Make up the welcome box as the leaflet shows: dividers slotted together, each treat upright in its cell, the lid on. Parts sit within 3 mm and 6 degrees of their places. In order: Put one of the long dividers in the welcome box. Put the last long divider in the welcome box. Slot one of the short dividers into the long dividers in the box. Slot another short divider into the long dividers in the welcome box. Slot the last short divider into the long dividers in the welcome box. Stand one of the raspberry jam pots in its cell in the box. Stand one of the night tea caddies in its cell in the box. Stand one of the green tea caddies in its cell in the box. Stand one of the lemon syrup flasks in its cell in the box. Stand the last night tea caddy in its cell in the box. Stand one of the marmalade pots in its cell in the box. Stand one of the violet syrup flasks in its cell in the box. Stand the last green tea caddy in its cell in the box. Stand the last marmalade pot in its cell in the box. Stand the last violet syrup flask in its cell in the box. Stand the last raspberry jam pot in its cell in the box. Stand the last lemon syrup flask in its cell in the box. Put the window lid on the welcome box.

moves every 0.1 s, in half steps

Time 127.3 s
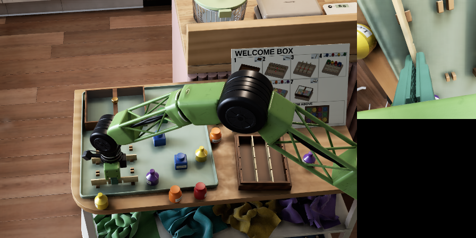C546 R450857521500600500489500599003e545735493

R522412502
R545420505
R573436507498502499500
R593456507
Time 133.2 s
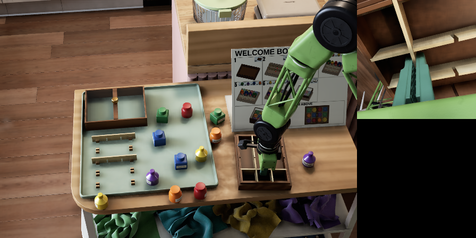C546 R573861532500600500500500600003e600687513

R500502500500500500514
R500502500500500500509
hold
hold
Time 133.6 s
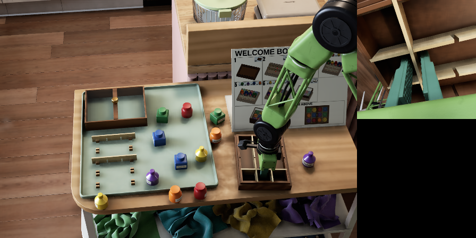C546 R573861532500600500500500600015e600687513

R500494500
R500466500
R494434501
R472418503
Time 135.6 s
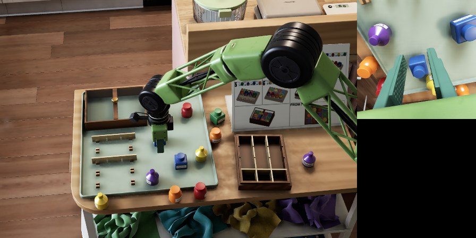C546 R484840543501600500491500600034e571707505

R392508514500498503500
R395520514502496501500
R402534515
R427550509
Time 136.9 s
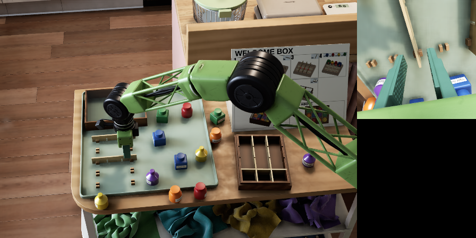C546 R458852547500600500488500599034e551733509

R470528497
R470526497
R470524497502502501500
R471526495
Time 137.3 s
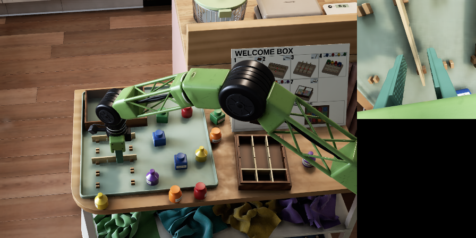C546 R451858546500600500489500599034e546741508

R474520497
R481516498
hold
R498502499
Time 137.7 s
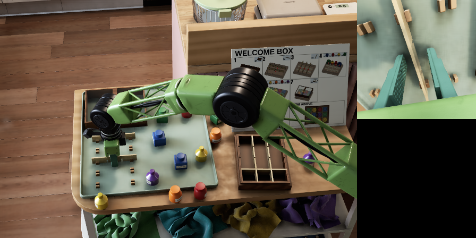C546 R447861545500600500489500599034e543746508

R500500500500500500466
hold
hold
hold
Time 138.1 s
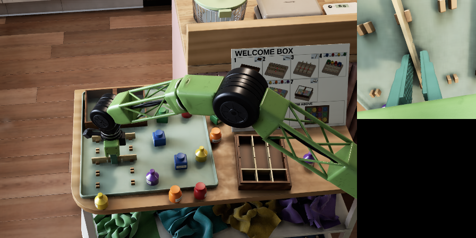C546 R447861545500600500489500599007e543746508

hold
hold
hold
hold
hold
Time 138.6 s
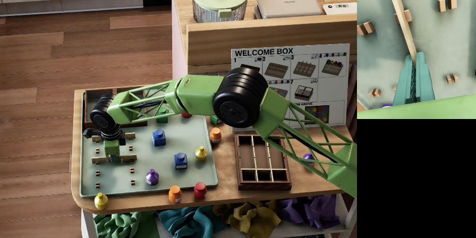C546 R447861545500600500489500599003e543746508

R500464500
R503430500
R523410500
R546420500
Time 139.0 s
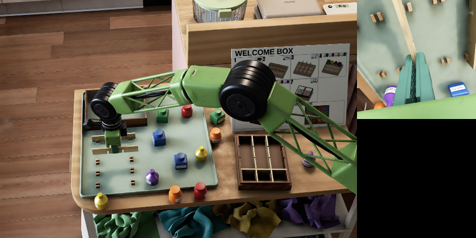C546 R449849545500600500489500599003e547738507

R574436500500502500500
R595456498
R607478500498502499500
R610490500498504499500
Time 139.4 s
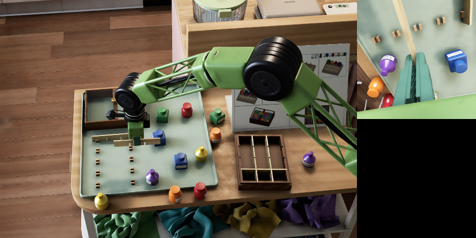C546 R471839545499600500491500600003e561719506

R610496500
R611498498500502497500
R610498500500502497500
R610500500500504500500
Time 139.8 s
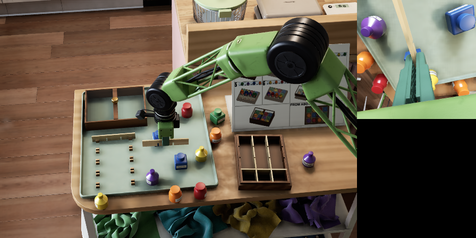C546 R491839545500600500492500600003e574704506

R610500500
R610500500500502497500
R608500498500502497500
R610498500498504499500
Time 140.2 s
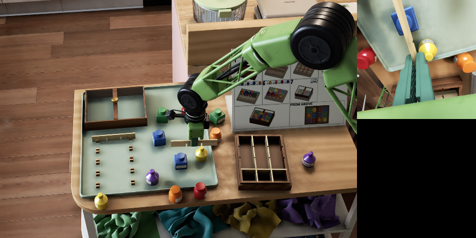C546 R518839545500600500495500600003e587693506

R611498501
R610500500501502498500
R608500498501502498500
R608500498498504499500
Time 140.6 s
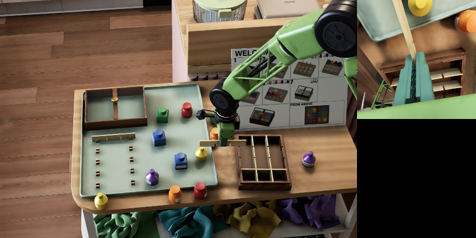C546 R541839544499600500497500600003e600684507

R610504500
R608508498501502498500
R605518499501502498500
R598532501
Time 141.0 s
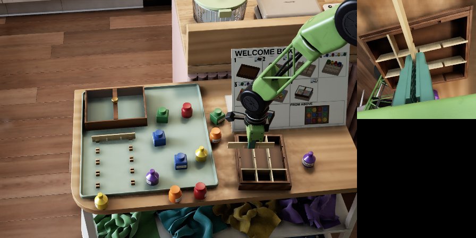C546 R564842544499600500499500600003e611679509

R574548500498502499500
R545556497
R520538500
R507512501
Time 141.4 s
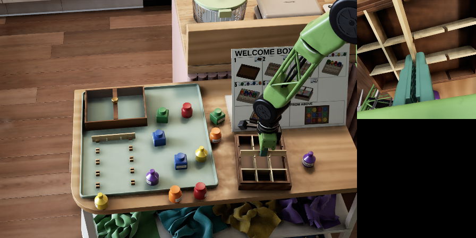C546 R573851544500600500499500600003e610682515

hold
hold
hold
hold
R497508500
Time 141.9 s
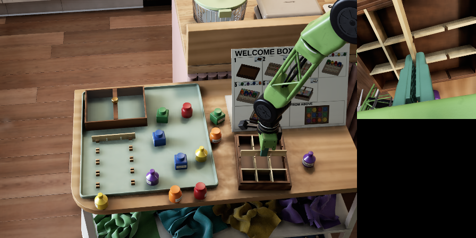C546 R573850544500600500499500600003e610682515

R497516500500502500500
R499516502
R500508500
R500504500
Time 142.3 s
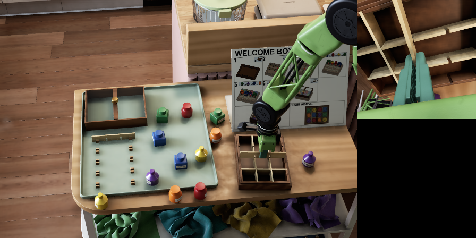C546 R573853544500600500500500600003e608683516

hold
hold
R499500502
R500502503
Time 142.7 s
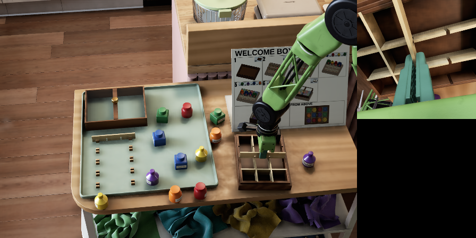C546 R573854544500600500500500600003e608684516

hold
R500504500
R500504497
hold
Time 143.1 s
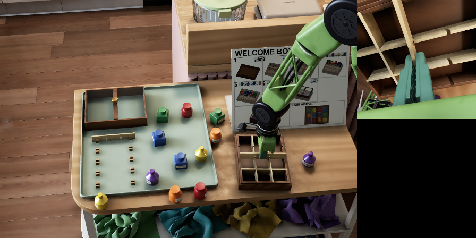C546 R573854544500600500500500600003e607684517

R500504500
R500510500
R500516500
R500520500
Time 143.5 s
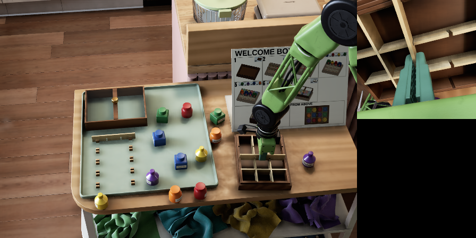C546 R573857544500600500500500600003e606685518

R500522500
R500520500
R500514500
R500508500
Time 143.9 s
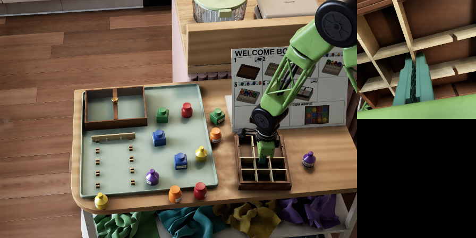C546 R573860544500600500500500600003e603688520

hold
hold
R500502500500500500514
R500502500500500500509
hold
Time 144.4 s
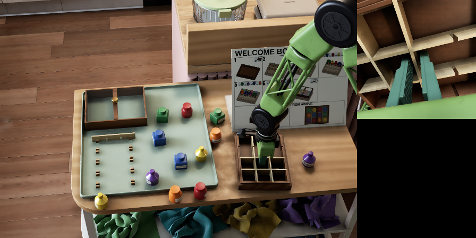C546 R573861544500600500500500600019e603688520

hold
hold
hold
R500482500
R499448502
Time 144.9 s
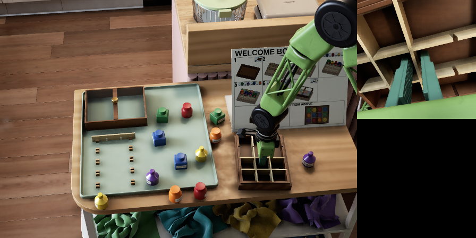C546 R573859544500600500500500600015e604687519

R482422504
R454416510500498500500
R426432516500498500519
R409454522500498500500
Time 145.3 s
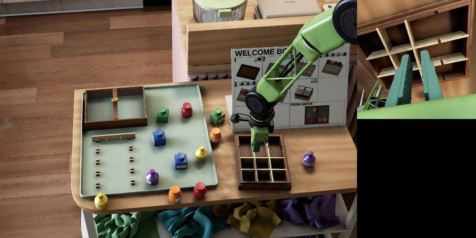C546 R564843546500600500499500600019e610680511

R395476524
R391492526500498500500
R391498526500496500500
R389500528
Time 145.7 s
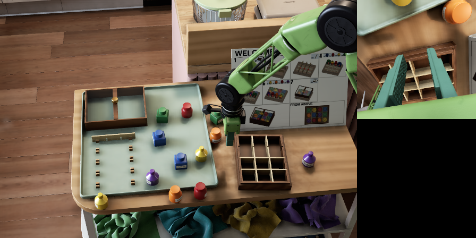C546 R541840552501600500497500600034e600686511

R389502525502498501500
R389502525502498501500
R391502526500496503500
R391502526
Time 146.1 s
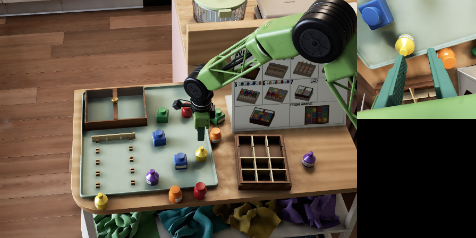C546 R520840557501600500496500600034e588696514

R391500526502498501500
R389502528500498500500
R391502526500496500500
R389502525
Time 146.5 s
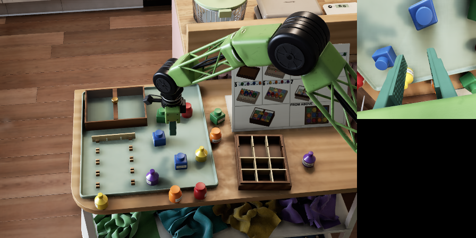C546 R497840562501600500494500600034e575709517

R389502525500498503500
R391506526500498503500
R393514526
R395526524502496501500
